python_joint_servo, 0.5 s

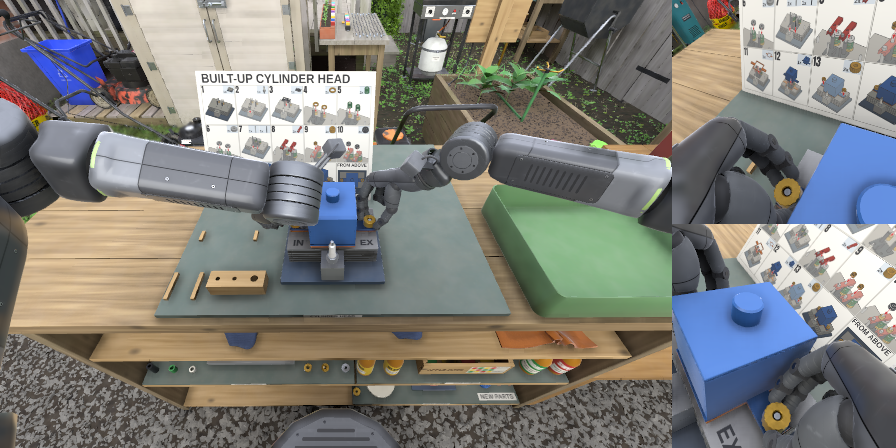R joints 96 44 -98 101 97 -44 24, 464 -74 96, -21 27 -94, 79 61 -1, 21, tips 14 28 125, 24 64 126, 6 64 126, -10 40 65, -22 39 59. L joints 104 25 -106 115 58 -94 149, 460 80 95, 26 -21 -94, -63 -78 0, 21, tips 17 -29 124, 24 -64 125, 6 -66 125, -10 -40 65, -21 -39 59. Torso joints 277. Base. Head 0 45. Camera 71 -4 501, 68 0 -73, 0 -100 0
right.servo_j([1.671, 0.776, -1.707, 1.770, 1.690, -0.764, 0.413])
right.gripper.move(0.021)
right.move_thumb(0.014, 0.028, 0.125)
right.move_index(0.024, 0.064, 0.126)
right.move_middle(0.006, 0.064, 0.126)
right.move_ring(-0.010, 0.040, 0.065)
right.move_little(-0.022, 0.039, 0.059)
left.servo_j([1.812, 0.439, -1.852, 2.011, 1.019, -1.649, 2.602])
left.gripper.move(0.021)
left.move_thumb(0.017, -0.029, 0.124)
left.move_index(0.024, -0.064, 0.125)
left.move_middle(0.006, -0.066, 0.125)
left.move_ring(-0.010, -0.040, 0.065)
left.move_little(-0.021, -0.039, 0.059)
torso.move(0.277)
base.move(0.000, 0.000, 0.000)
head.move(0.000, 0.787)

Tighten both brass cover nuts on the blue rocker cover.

right.servo_j([1.734, 0.794, -1.749, 1.948, 1.258, -0.825, 1.108])
right.gripper.move(0.002)
right.move_thumb(0.018, 0.058, 0.113)
right.move_index(0.021, 0.048, 0.121)
right.move_middle(0.005, 0.050, 0.119)
right.move_ring(-0.010, 0.040, 0.063)
right.move_little(-0.021, 0.039, 0.057)
left.servo_j([1.859, 0.583, -1.878, 2.094, 0.944, -1.402, 2.306])
left.gripper.move(0.001)
left.move_thumb(0.019, -0.058, 0.113)
left.move_index(0.022, -0.051, 0.121)
left.move_middle(0.005, -0.055, 0.120)
left.move_ring(-0.010, -0.040, 0.063)
left.move_little(-0.020, -0.039, 0.056)
torso.move(0.271)
